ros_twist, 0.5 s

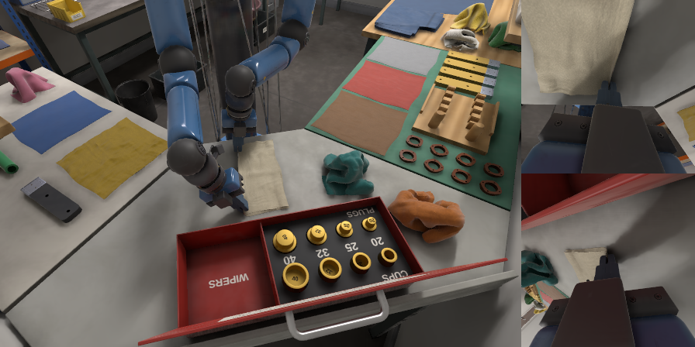R 576 -172 19, 8 43 -90, -17 -88 -44, 2. L 365 -124 21, -2 -11 -99, -19 -98 11, 2. Base. Camera 969 -246 625, -61 19 -77, 33 95 -2

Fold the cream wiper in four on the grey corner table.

right_twist: {linear: {x: 0.000, y: 0.000, z: 0.008}, angular: {x: 0.00, y: 0.00, z: 0.00}}
right_gripper: {position: 0.020}
left_twist: {linear: {x: 0.000, y: 0.000, z: 0.001}, angular: {x: 0.00, y: 0.00, z: 0.00}}
left_gripper: {position: 0.033}
cmd_vel: {linear: {x: 0.000, y: 0.000}, angular: {z: 0.000}}
